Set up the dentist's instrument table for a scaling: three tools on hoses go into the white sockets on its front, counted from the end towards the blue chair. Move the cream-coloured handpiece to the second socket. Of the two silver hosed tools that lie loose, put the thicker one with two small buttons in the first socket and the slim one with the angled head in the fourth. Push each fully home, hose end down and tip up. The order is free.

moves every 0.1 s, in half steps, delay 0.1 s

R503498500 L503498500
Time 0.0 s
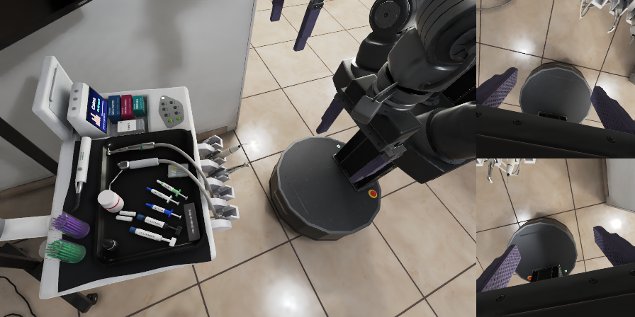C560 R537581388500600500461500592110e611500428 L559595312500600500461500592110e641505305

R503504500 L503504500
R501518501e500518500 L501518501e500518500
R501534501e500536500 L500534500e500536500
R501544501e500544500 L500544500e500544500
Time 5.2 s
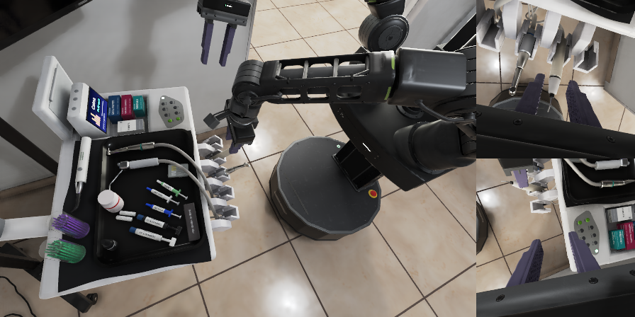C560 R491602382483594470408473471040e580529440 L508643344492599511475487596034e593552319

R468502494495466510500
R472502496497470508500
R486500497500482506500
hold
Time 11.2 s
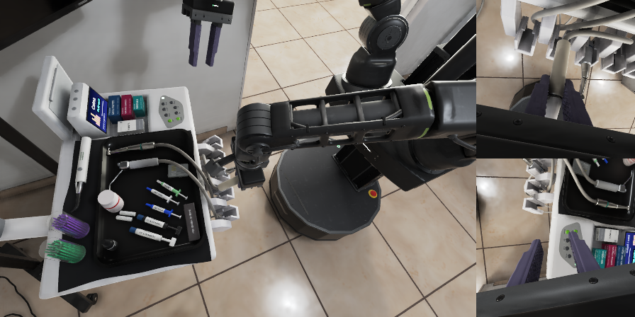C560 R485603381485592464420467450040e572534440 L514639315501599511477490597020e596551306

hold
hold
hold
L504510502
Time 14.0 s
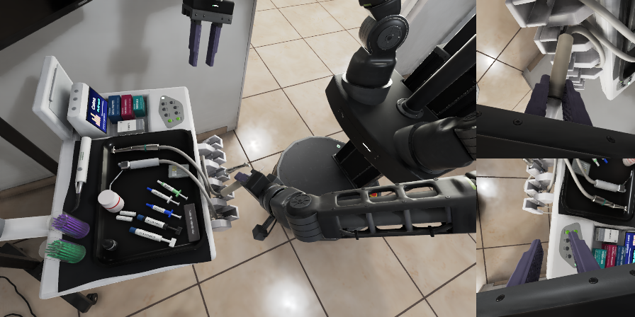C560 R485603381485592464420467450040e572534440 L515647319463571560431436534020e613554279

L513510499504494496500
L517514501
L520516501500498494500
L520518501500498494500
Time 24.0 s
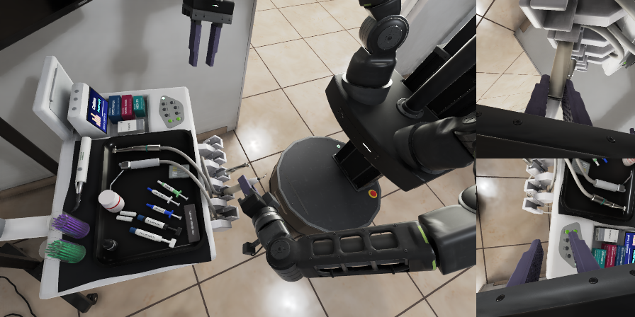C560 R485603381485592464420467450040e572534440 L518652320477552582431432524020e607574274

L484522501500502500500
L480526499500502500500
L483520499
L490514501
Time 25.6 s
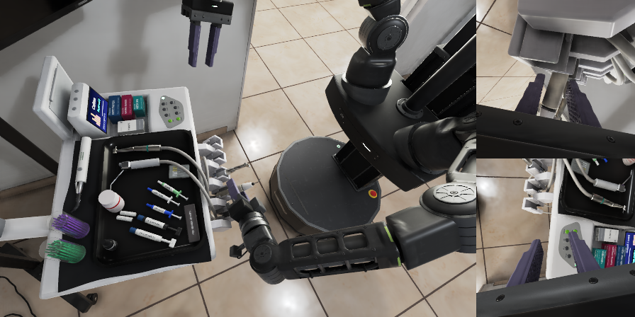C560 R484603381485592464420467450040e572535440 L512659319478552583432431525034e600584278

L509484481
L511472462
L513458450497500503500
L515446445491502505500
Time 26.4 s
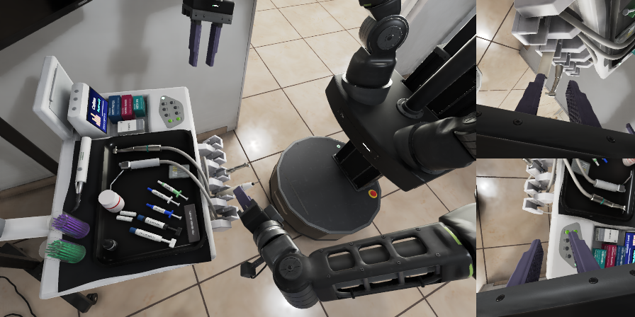C560 R485603381485592464420467450040e572534440 L515641306473562574439430537034e609568274

L490444493470504517500
L482454501470504517500
L473468509470502517500
L465478516470502517500
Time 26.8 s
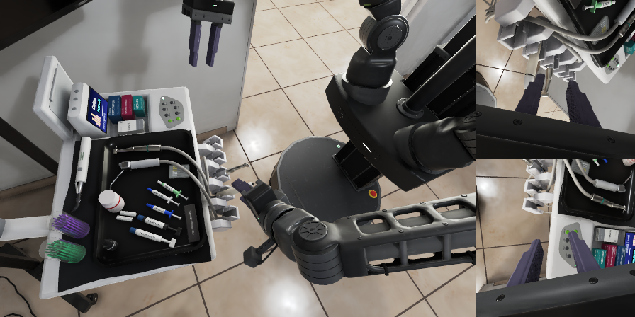C560 R485603381485592464420467450040e572534440 L512630305466573559450433555034e614554278

L458486522470504517500
L454494526470502517500
L449498528471502519500
L448498529469502520500
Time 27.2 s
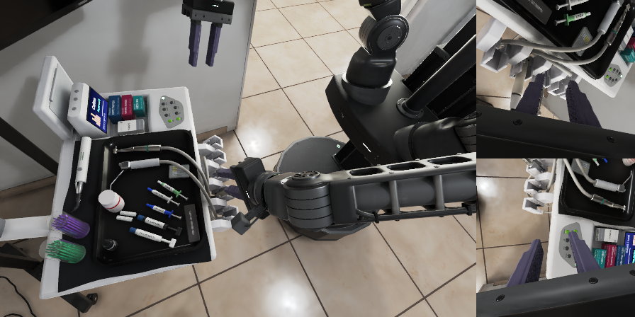C560 R485603381485592464420467450040e572534440 L502628310457580542459441570034e612547286

L449500528468502518500
L449498528470502517500
L448500529470502517500
L448502529468502518504
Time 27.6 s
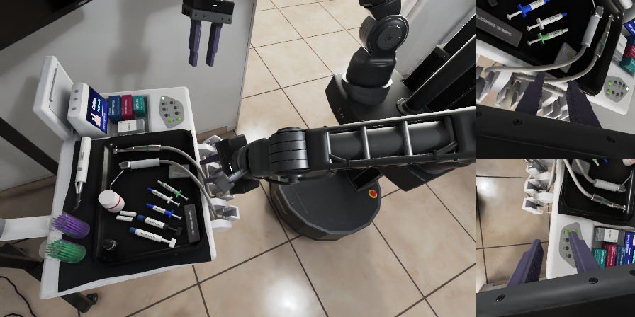C560 R485603381485592464420467450040e572534440 L490628316447581524468454583034e607545295

L449502528468502518500
L452506528471502519500
L454510526469502520500
L454514524468502518500
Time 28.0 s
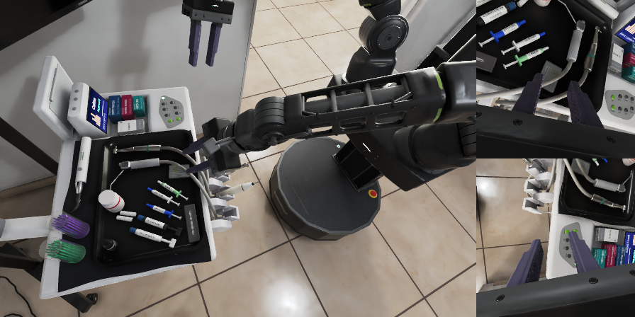C560 R485603381485592464420467450040e572534440 L478629322437577507475471592038e601544309

L454516524468502518500
L455520525469500520500
L457520524469500520500
L460518521471502516500
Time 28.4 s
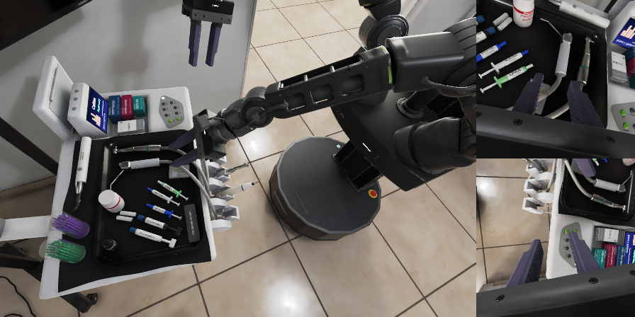C560 R485603381485592464420467450040e572534440 L468633328427568492480490597038e594548329

L474510513481502512500
hold
L503498497
L503500497500498500500
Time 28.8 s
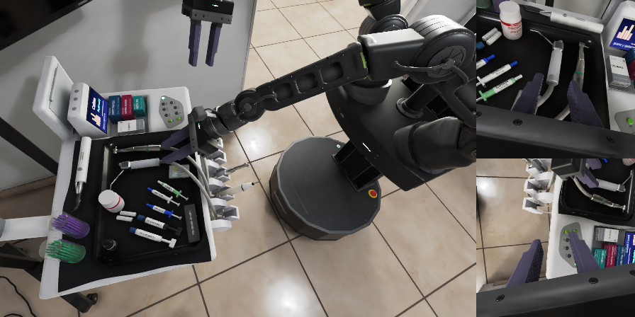C560 R485603381485592464420467450040e572534440 L463635331422561486482500598038e592555343

hold
hold
L480514494500500497500
L459530488500500494500
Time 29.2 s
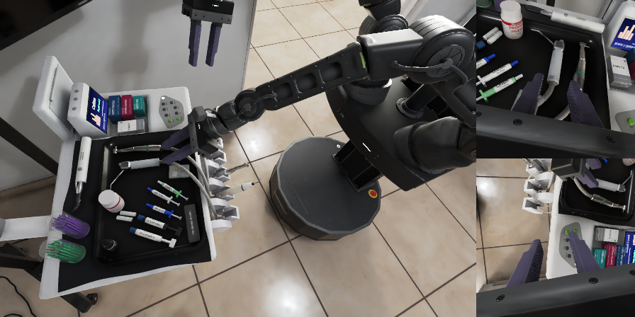C560 R485603381485592464420467450040e572534440 L461637331423562485481500598038e590558342

L458534484502498496500
L468524489501500499500
L478518493
L483516494
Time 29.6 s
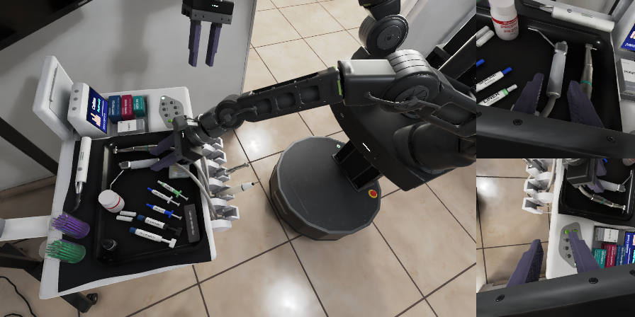C560 R485603381485592464420467450040e572534440 L453643328425564485481500598038e585568337

L490510498
hold
hold
L503496497500500500469
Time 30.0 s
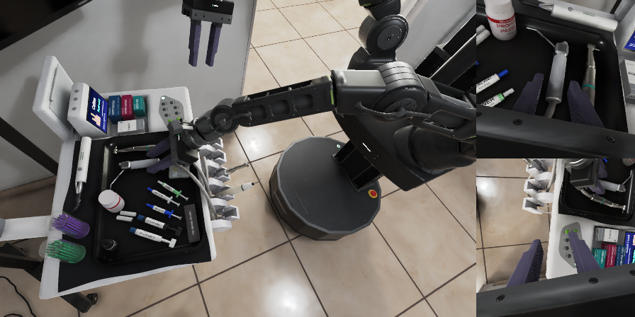C560 R485603381485592464420467450040e572534440 L451645328425564485481500598038e583573335

hold
hold
L503498500
hold
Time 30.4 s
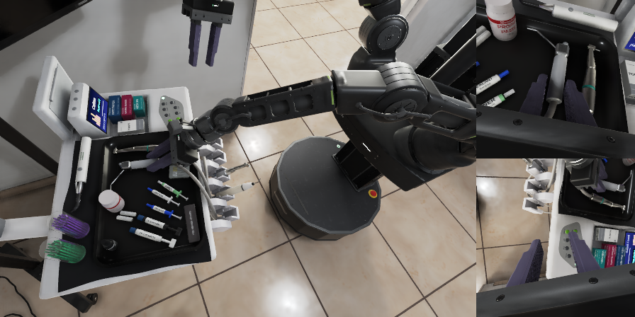C560 R485603381485592464420467450040e572534440 L451645327425564485481500598023e583573335

hold
hold
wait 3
L510468496
L514440492
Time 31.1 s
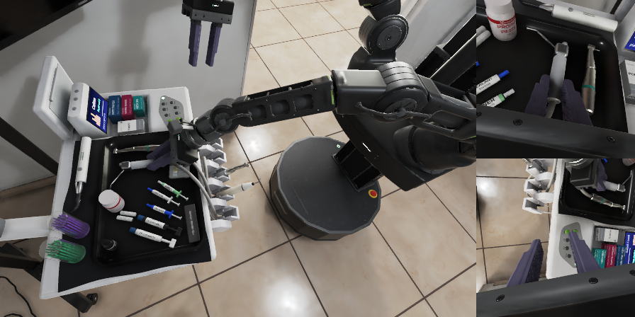C560 R485603381485592464420467450040e572534440 L452644327425564485481500598020e583573335

L520434492500506503500
L524450491498512504500
L526462493497520506500
L527474494497526508500
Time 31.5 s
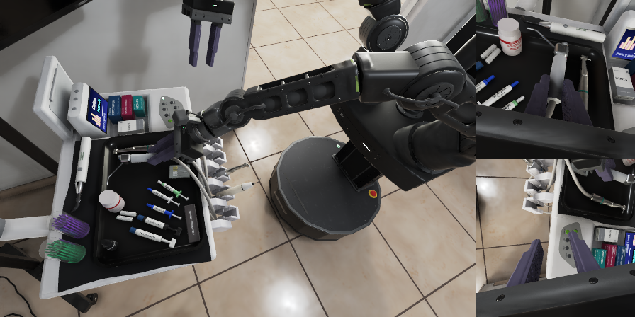C560 R485603381485592464420467450040e572534440 L456632326422562490487501599020e587560333

L531482496495530510500
R503498492 L534486499494534511500
R506500459 L535490500494536511500
R506502424 L536490497495536513500
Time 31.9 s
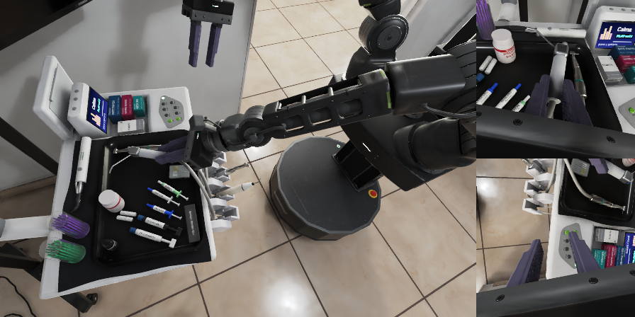C560 R485603380485592464420467450040e572534440 L462629325418556506511505599020e593551320

R507502407 L536490497497536511500
R507500407 L537490502497536511500
R508500414 L534488501495534513500
R506500418 L531488498495532513500
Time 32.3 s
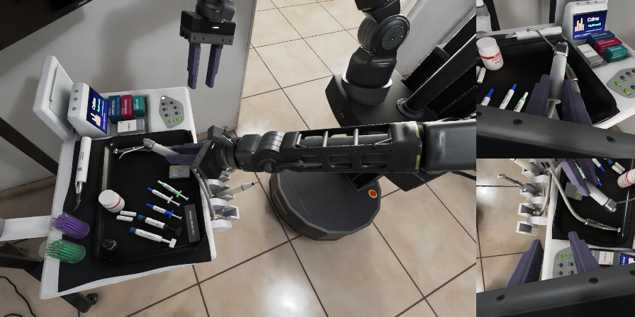C560 R486604360485592464420468450040e567536433 L470627326418550526536511593020e600554295

R506502415 L533484494495532513500e545622380
R508502411 L536484492495534513500e542636404
R507500437 L537486493497536514500e538632432
L537486493497536514500
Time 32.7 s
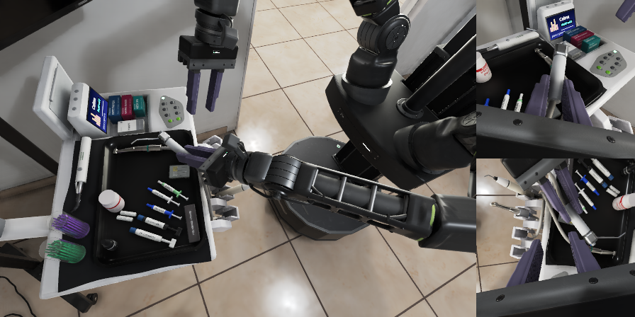C560 R487604341486592464420468450040e562540422 L477625325422545544556519580020e609576271

R500498500 L537488496495536513500
L538490495497536511500
L538492495497534511500
L540492496495534513500
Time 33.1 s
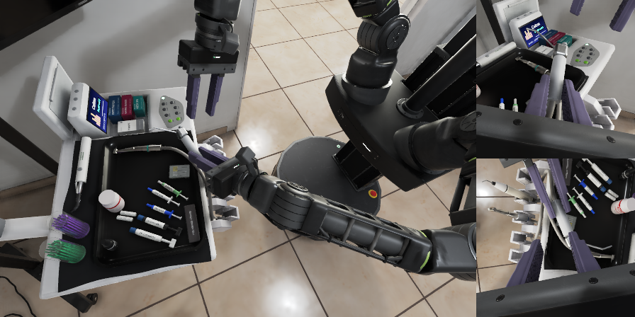C560 R487604340485592464420467450040e561541420 L485622324433540562574528562020e614596265

L528494498497526508500
R503498500 L513498499
hold
hold
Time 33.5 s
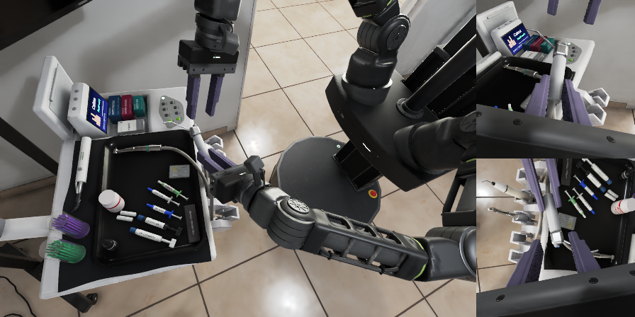C560 R487604340485592464420467450040e562541420 L490621324440539570580533550020e614602265

hold
L501500501501500501500
R503498503
R501498504 L503498500
hold
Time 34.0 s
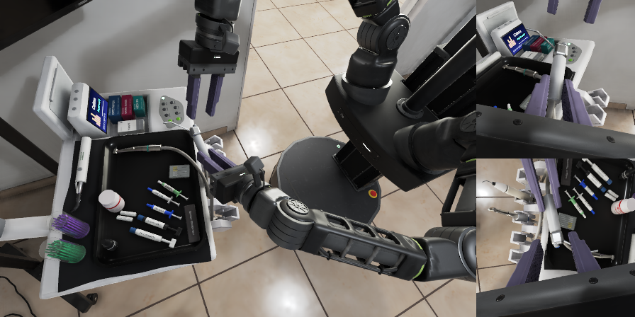C560 R487604340485592464420467450040e562541420 L490622324440538571580533550020e614603266

hold
R495532488
R490562477499498499500
R491564476
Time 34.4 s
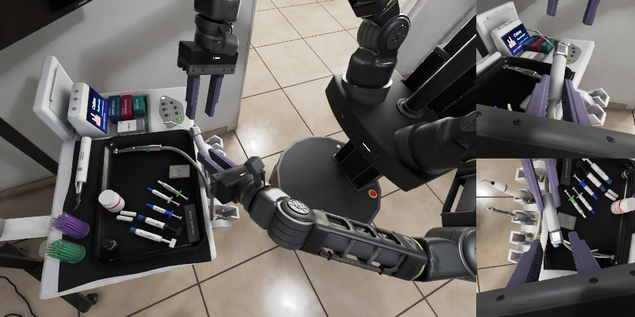C560 R486607339485592464420467450040e561542419 L490622324440538571580533550020e615603265

R492552480
R495540483499500501500
R496532487
R500516494
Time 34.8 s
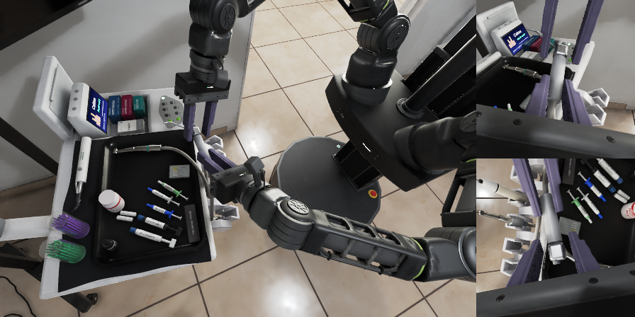C560 R484620334486592463420468449040e556547416 L490622324440538571580533550020e615603265

hold
R501496501
R501498501500500500467
hold
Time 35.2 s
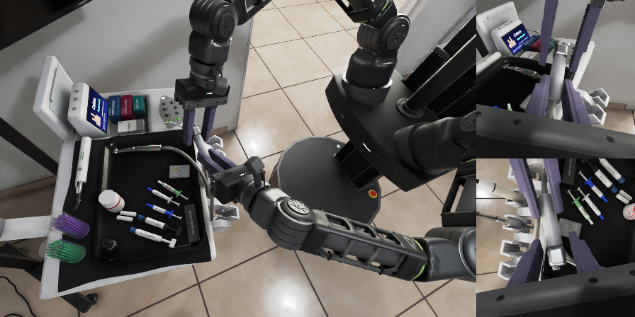C560 R484622333486592463420467449040e556548415 L490622324440538571580533550020e615603265

hold
hold
hold
hold
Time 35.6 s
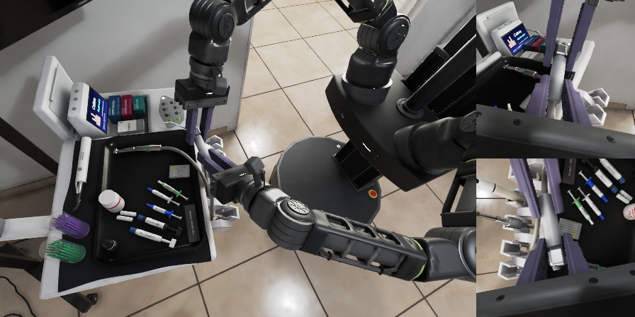C560 R484622333486592463420468449023e556548415 L490622324440538571580533550020e615603265

hold
hold
hold
hold
L501498501500500500522
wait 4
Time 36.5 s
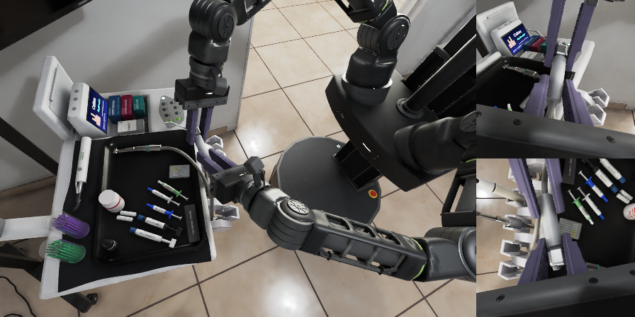C560 R484622333486592463420468449022e556548415 L490622324440538571580533550027e615603265

hold
hold
hold
L512492489
L530480467
